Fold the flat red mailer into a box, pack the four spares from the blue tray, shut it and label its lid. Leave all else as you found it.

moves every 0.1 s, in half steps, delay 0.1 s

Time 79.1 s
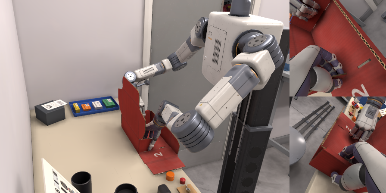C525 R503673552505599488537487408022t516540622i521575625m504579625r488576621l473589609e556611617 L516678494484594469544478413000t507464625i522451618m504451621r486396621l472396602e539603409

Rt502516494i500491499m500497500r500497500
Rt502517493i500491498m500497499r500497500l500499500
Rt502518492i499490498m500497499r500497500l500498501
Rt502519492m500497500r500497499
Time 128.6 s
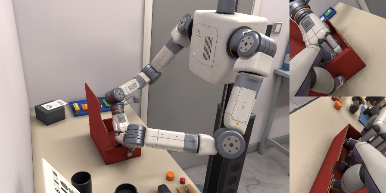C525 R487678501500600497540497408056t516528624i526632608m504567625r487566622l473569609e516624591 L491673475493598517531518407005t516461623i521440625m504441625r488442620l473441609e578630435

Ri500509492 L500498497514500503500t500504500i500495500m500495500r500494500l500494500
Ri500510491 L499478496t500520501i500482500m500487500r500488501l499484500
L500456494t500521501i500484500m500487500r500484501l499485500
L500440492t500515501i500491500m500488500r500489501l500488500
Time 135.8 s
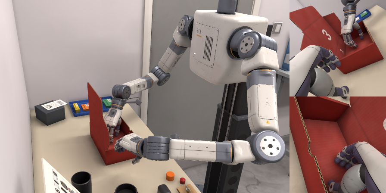C525 R473678512499600499461499408040t515522623i521577625m504577625r487578622l473580609e530629600 L492655447478591534555541427048t515484624i521422625m504422625r488422621l472420609e593617410

L411506460510506496500
L420504472507506496500
L441502502506506497500
L461502532503504500500
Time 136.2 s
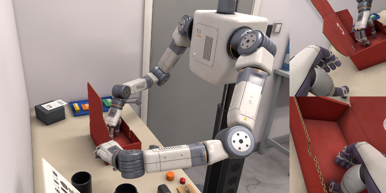C525 R473678512499600500461499408040t515521623i521576625m504576625r487578622l473580609e530629600 L474656439482588544552547429048t515484624i521422625m504422625r488422621l472420609e568614416

L479502551501502501500
L491502554500498503500
L513502545499492504500e544520496
L539502535493484504500e582522481
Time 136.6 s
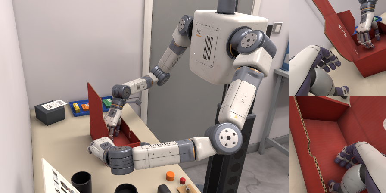C525 R473678512500600499461499408040t515521623i521576625m504576625r487578622l473580609e530629600 L470655447482587546551548429048t515484624i521422625m504422625r488422621l472420609e567616419

L556498529487474504500
L559494532482464504500
L553488540480458497500
L546482550482456490500e572498483
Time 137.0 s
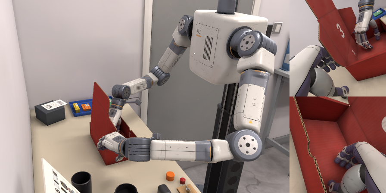C525 R473678512500600500461499408040t515521623i521576625m504576625r487578622l473580609e530628600 L479655453473590535561544434048t515484624i520422625m504422625r488422621l472420609e585620415

L534480559486454486500e547514511
L525480563490450487500i502499500e533540549
L509480564495444489500e517564589
L493482565497438491500i502498500e502576626
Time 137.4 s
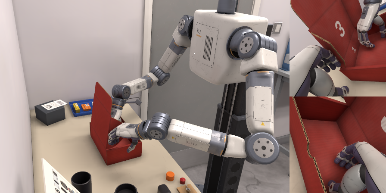C525 R473678512500600500461499408040t515521623i521576625m504576625r487578622l473580609e530628600 L487651463472595515584532456047t515484624i520424625m504422625r488422621l472420609e597625421

L475486560499436496500e492574653
L462492553500436503500e485560662
L451496545498440507500i501497500e472538638
L443500539498446510500e459520601
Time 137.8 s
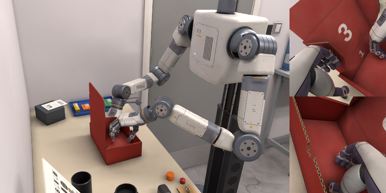C525 R473678512500600500461499408040t515521623i521576625m504576625r487578622l473580609e530628600 L483648473469595503595531494047t515484624i521424625m504422625r488422621l472420609e595637449

L442500532497450508500i501497500e448506573
L443502527497450508500e444500557
L449502516497462506500i500499500e443494530
L455502505497476506500i499500500e449490499
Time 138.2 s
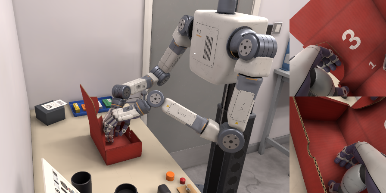C525 R473678512500600500461499408040t515521623i521576625m504576625r487578622l473580609e530628600 L474648479464593491589537525047t515484624i522421625m504424625r488422621l472420609e585637460

L466504497i499501500m501497500e466492488
Lm501496501e483496491
hold
L497504500499502499500m500495501
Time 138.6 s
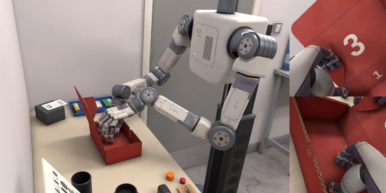C525 R473678512500600500461499408040t515521623i521576625m504576625r487578622l473580609e530628600 L469648479463592488587539531047t515484624i521422625m504425625r488422621l472420609e581636458

L516504493500516494500e512494449
L541506485502536490500m500495500e530490407
L558506474502550487500e544478373
L563508470502558487500
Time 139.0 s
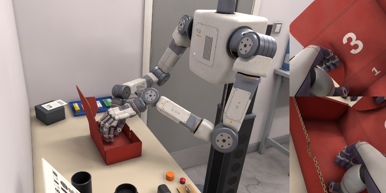C525 R473678512500600499461499408040t515521623i521576625m504577625r487578622l473580609e530628600 L473648478464593491590537522048t515484624i521422625m504421625r488422621l472420609e583636450

L553510463500560489500
L546512455500564489500m500500501
L535514447500562492500
L529512441501556496500m500502500
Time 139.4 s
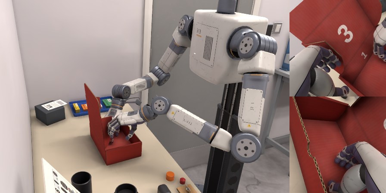C525 R473678512500600499461499408040t515521623i521576625m504576625r487578622l473580609e530628600 L484649472469595504594531485049t515484624i521422625m504419626r488422621l472420609e591627424

L533508445501536499500m500503499
L543500453500512497500
L536498474499500496500
hold
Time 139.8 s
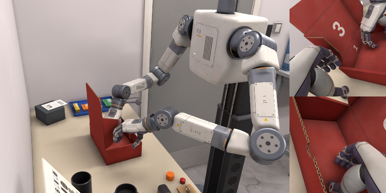C525 R473678512500600500461499408040t515521623i521576625m504576625r487578622l473580609e530628600 L492650462473596511588529462048t515484624i521422625m504422625r488422621l472420609e597612405

hold
hold
hold
R503492509 L504496490500504497500t500505500i500495500m500495500r500495500l500495500
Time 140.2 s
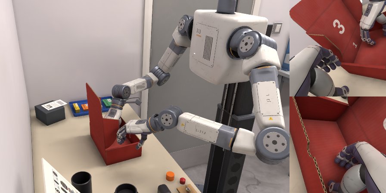C525 R473678512500600499461499408040t515521623i521576625m504576625r487578622l473580609e530628600 L494650461474596511589528463048t515484624i521422625m504422625r488422621l472420609e599611404

R503456509t500492501i500505501m500505501r500504500l500503500 L510488482499506496500t500517500i500483500m500483500r500484500l501488499
R503422503500502500500t500486501i500511501m500511501r500511500l500507500 L513480473499508496500t500518500i500482500m500482500r500482500l501487497
R504408499499508501500t500484500i500515500m500515500r500515500l500513498 L517478478499508496500t500513500
R517418500497526506500t500487500i500512500m500512500r501512499l500509498e523508500 L519478476499510496500r500495500l499494498
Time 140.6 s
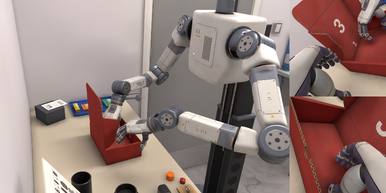C525 R473671513500600500461500408055t515512624i521582626m504582626r487583622l473584609e529627602 L496648458477597511588526460077t515498625i521407625m504407625r488407622l473407608e599607400

R527436502493544510500e557526492 L519480476497510497500
R535458502491558511500i500502500l500501500 L516482476497508497500l499495498
R535470502491562514500l500501500 L517482478499508496500
R535478502491562514500l500501500 L517480478499508496500
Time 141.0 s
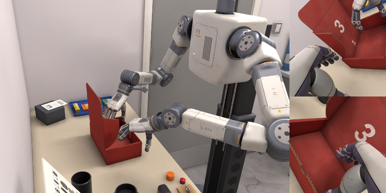C525 R478657513494600496435493424080t515499624i521594626m504594626r488595621l472594607e542633599 L500643453480597511586523454086t515504625i521403625m504403625r488402622l472403606e601598394

R535482502491562514500m500500499l500502499 L517480475499510496500
R535484502490564513500 L517480475499510496500
R535486499491564514500e581514452 L517480475499508496500
R535486499493562513500e544506471 L517482478496508496500
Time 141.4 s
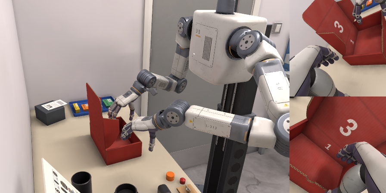C525 R483653514484599495413483453080t515499624i521594626m504594625r488595621l473594607e557637592 L503640449483598511583521449086t515504625i521403625m504403625r488402622l472402606e603593391

R533486499493558513500e512502483 L516482479497508497500
R520492500494540508500e502502487 L509488486
hold
hold
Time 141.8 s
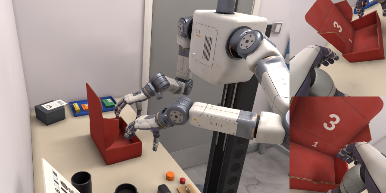C525 R489650514475597497404475489080t515499624i521594626m504594625r488595621l473594607e563638587 L506636445485598510581518445086t515504625i521403625m504403625r488402622l472402606e605587389

L500502500
hold
hold
hold
L503500500499500499500
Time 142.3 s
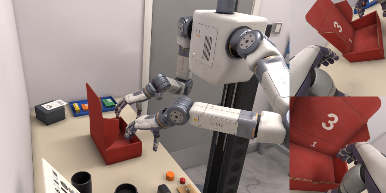C525 R489650514475597497404474491080t515499624i521594626m504594625r488595621l473594607e563638587 L506636445485598510581518445086t515504625i521403625m504403625r488402622l472402606e605587389

L504500499
hold
hold
hold
Rt500499500i500502499m500501500
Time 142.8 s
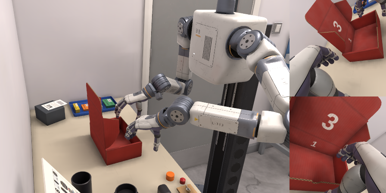C525 R489651514475597497404474490080t515499624i521594626m504594625r488595621l473594607e563638587 L507636444486598510581517445086t515504625i521403625m504403625r488402622l472402606e606587389

Rt500492499i500510497m500506499r500502500
Rt500480495i500521492m500518495r499511497l499506497
Rt500472487i500529485m500528488r500523492l498516491
Rt501475484m500526486r500526488l498523485
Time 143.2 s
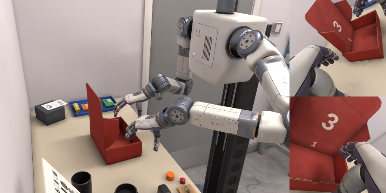C525 R489651514475597497404474490096t515485622i521611620m504607622r487603620l473596607e563638587 L507636444486598510581517444086t515504625i521403625m504403625r488402622l472402606e606587389

Rt500485488i500514490m500515491r500523487l497526479
Rt500494494m500509494
Rt500498497m500504497r500506495
Rr500502498l499503496
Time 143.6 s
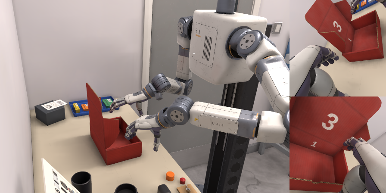C525 R489651514475597497404474490096t515465608i521629607m504629609r487630606l470623586e563638587 L507636444486598510581517444086t515504625i521403625m504403625r488402622l472402606e606587389

R491500520500506503500t500506506i500489509m500488509r500488510l502489511e490498518
R471500565500518503500t500512510i500487510m500488510r500488510e488492542
R449500605501528504500i500487509m500488509r500487509l501488510e492488558
R440502625500534506500t500509505i500487508m500488508r500487508l500489508e499486557
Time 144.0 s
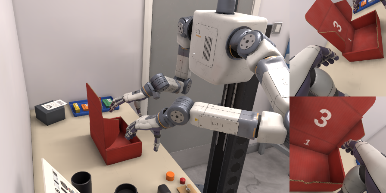C525 R485650521473596499404473497096t515472614i521619616m504620617r487620614l472613596e561637590 L507636444486598510581518445086t515504625i521403625m504403625r488402622l472402606e606587389

R433502623500536506500t500505503i500489507m500488507r500488507l500496503e496488545
R428502615499538504500t500504502i500491505m500495503r500496503l500496503e487492527
R414502606499542501500t500504502m500495502r500496502e473498504
R401504596499546501500t500506504e454504481
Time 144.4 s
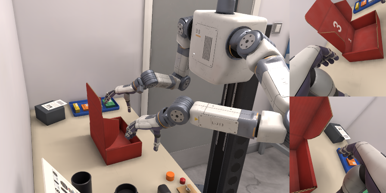C525 R472651545471596505407471521096t515480619i521606624m504608624r488609621l472605602e560635599 L507636445486598510581517444086t515504625i521403625m504403625r488402622l472402606e606587389

R390506585497548500500t500508504e437506461
R383506577496550499500t500504501i500496502m500497501e420504449
R382508573494552497500t500500499i500500501m500500501e410498445
R380506572494552497500t500501501m500501500e400490443 L500500500
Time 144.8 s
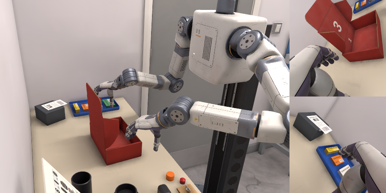C525 R448652563476596512420473554096t515487622i521603625m504604626r488606622l472604602e545636591 L507636444486598510581517444086t515504625i521403625m504403625r488402622l472402606e606587389

R382508570494552497500e395482446
R382506570496550499500
R380508572494550497500
R379510573494550497500
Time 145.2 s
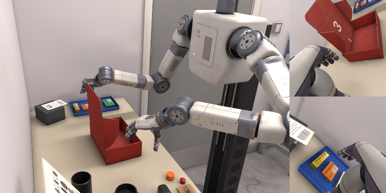C525 R428654575481597515439476576096t515488623i521603625m504606625r488606622l472604602e530633583 L507636444486598510581517444086t515504625i521403625m504403625r488402622l472402606e606587389

R396526562489544494500
R433550540482528490500
R467556521479512490500
R491538508
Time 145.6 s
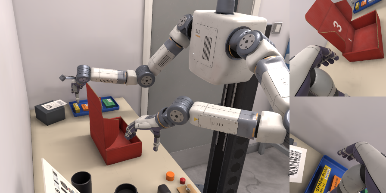C525 R411660586491599509460488591096t515488623i521603625m504606625r488606622l472604602e509621575 L507636444486598510581517444086t515504625i521403625m504403625r488402622l472402606e606587389

hold
hold
hold
R499500499500500500500
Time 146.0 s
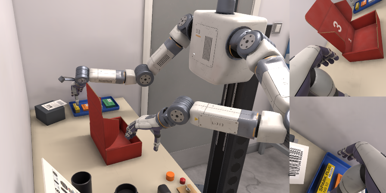C525 R410663586492599506460491591096t515488623i521603625m504606625r488606622l472604602e507620575 L507636444486598510581517444086t515504625i521403625m504403625r488402622l472402606e606587389

hold
R500510500497500500500
R499528501492500497500
R499544501489498494500
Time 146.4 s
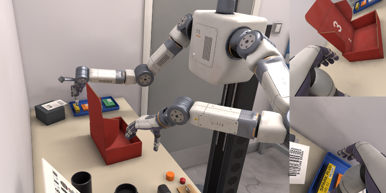C525 R410664586492600505460492591096t515488623i521603625m504606625r488606622l472604602e507620575 L507636444486598510581517444086t515504625i521403625m504403625r488402622l472402606e606587389

R497546503489498494500
R500542503492500497500
R500534503496500499500
R500524500
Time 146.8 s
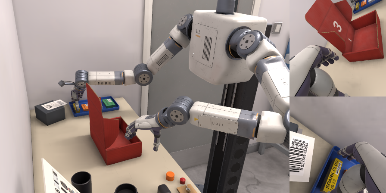C525 R410674586495600498459500591096t515488623i521603625m504606625r488606622l472604602e506619575 L507636444486598510581517444086t515504625i521403625m504403625r488402622l472402606e606587389

hold
hold
hold
Rt500504501i500497500m500496500r500496500l500497502
Rt500511501i500489500m500488500r500489500l501491505
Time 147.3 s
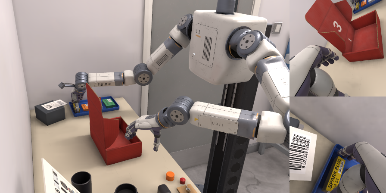C525 R410675586495600498459500591096t515488623i521603625m504606625r488606622l472604602e506619575 L507636444486598510581517444086t515504625i521403625m504403625r488402622l472402606e606587389

Rt500512501m500488500r500489500
Rt500512500i500493499m500488500r500489500l500491504
Rt500502501i500504500m500502500r500497500l500498501
Rt500505501i500501501m500502500
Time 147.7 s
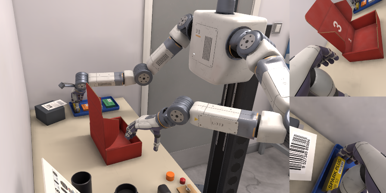C525 R410675586495600498459500591081t516498624i521594625m504594625r488593622l472594607e506619575 L507636444486598510581517444086t515504625i521403625m504403625r488402622l472402606e606587389

Rt500510502i500497502m500499500
Ri500496501m500496500
Rt500509501i500494501m500495500l500499500
R500492500
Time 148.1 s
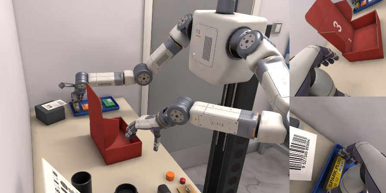C525 R410675586495600498459500591081t516500625i521597626m504597625r488593622l473594607e506619575 L507636444486598510581517444086t515504625i521403625m504403625r488402622l472402606e606587389

R500482500
R500468500503500503500
R501460499507500504500i499496500
R501452499511500506500
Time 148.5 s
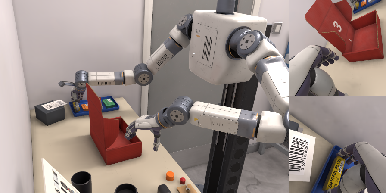C525 R410672586495600498459499591081t516500625i521596626m504596625r488593622l473593607e506619575 L507636444486598510581517444086t515504625i521403625m504403625r488402622l472402606e606587389

R503454497513502504500
R500466497
hold
hold
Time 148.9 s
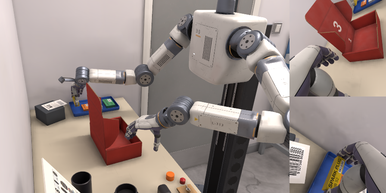C525 R410664586492600505460492591081t516500625i521596626m504596625r488593622l473593607e507620575 L507636444486598510581517444086t515504625i521403625m504403625r488402622l472402606e606587389

hold
hold
R516470490514494506500
R536446474525484512500e548534518
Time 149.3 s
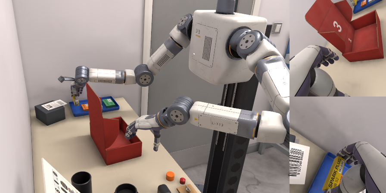C525 R411662586491599508459489591081t516500625i521596626m504596625r488593622l473593607e508621575 L507636444486598510581517444086t515504625i521403625m504403625r488402622l472402606e606587389

R570448449524470513500e582554530
R597470434514458509500
R613486424508450503500t499508500i501495501m500495500r500499500
R614490423507448502500
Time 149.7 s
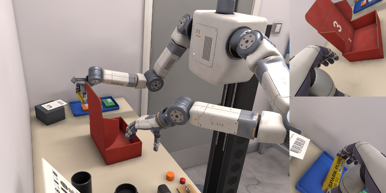C525 R424655577482597516443476578081t516500625i521596626m504596625r488593622l473593607e520629579 L507636444486598510581517444086t515504625i521403625m504403625r488402622l472402606e606587389

R614492423504448501500
R614492423504448501500t499510501m500495500r500499500e600520551
R614492423504448501500e591510554
R613490421507448502500e581502552
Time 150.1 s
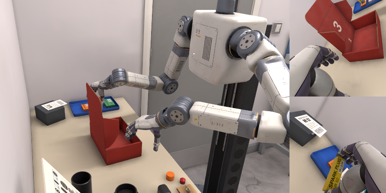C525 R448652560474596512418472550081t514500625i521595626m504596625r488591622l473593607e545636590 L507636444486598510581517444086t515504625i521403625m504403625r488402622l472402606e606587389

R609492417506448500500e571498545
R603494411504448501500t501510501i499495501l500499501e557494539
R595496402501450499500e541496527
R586498397500450497500
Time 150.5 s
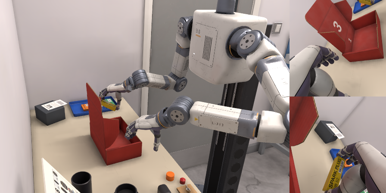C525 R468651543470595506407470519081t515500625i521595626m504596625r488591622l473593608e557635598 L507636444486598510581517444086t515504625i521403625m504403625r488402622l472402606e606587389

R575498388500450494500
R567500385500452494500
R557498378499454493500e481508469
R546500378499456490500
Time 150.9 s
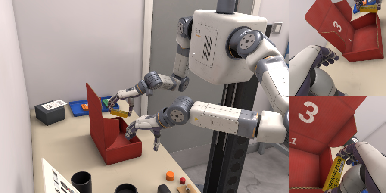C525 R480650524472596498404472492080t515500625i521596626m504596625r488591622l473592608e559636596 L507636445486598510581517444086t515504625i521403625m504403625r488402622l472402606e606587389

R527502376500462489500
R512502377497468486500e436506428
R499502376499472484500e399494433
R492504382499476482500e376480444
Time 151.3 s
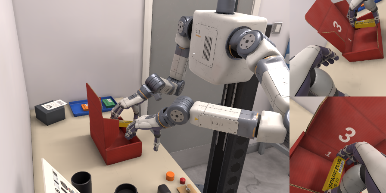C525 R486651500481598492407480469080t515500625i521596626m504596625r488591622l473592608e551638585 L507636444486598510581517444086t515504625i521403625m504403625r488402622l472402606e606587389

R489524402502480482500e395476452
R487548429502486482500e437482461
R489570460503492483500e476492476
R492578483504498485500e497498486
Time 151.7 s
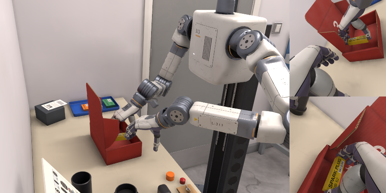C525 R485657482494599492410491457080t515500625i521596626m504596625r488591622l473592608e532634575 L507636444486598510581517444086t515504625i521403625m504403625r488402622l472402606e606587389

R494578497504500487500e503502494
R494570500504500490500
R496554499
R499538499
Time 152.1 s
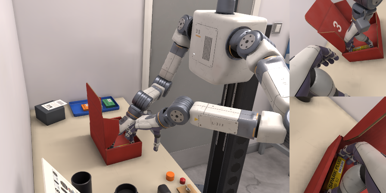C525 R484671481502600495410500456080t515500625i521596626m504596625r488591622l473592608e531634573 L507636444486598510581517444086t515504625i521403625m504403625r488402622l472402606e606587389

R500522500
R501508501
hold
hold
